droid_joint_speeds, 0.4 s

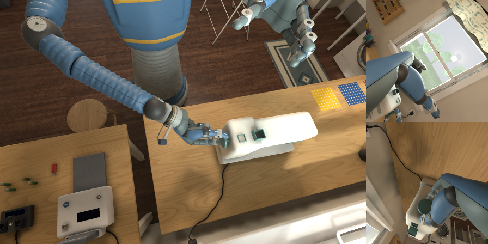R joints 85 15 75 68 121 22 -38, 853 180 1009, 36 93 1, 2 0 -100, 40, tips 24 28 198, 26 120 200, 11 69 103, -19 67 92. L joints 147 55 28 141 -3 69 32, 688 272 1387, 79 -61 5, -61 -79 -1, 154, tips 26 17 196, 37 -167 199, 7 -168 200, -22 -169 194. Torso joints 335. Camera 998 -55 1722, -33 12 -94, 22 97 5

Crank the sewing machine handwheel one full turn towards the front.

[0.18, -0.20, -0.84, 0.05, 0.07, -1.38, -0.62, 0.83, 0.000, 0.000, 0.000, 0.000, 0.000, 0.000, 0.000, 0.005, -0.001, 0.000, 0.004, -0.002, 0.00, 0.00, 0.00, 0.00, 0.00, 0.00, 0.00, 0.00, 0.000, 0.000, 0.000, 0.000, 0.000, 0.000, 0.000, 0.000, 0.000, 0.000, 0.000, 0.000, 0.001]
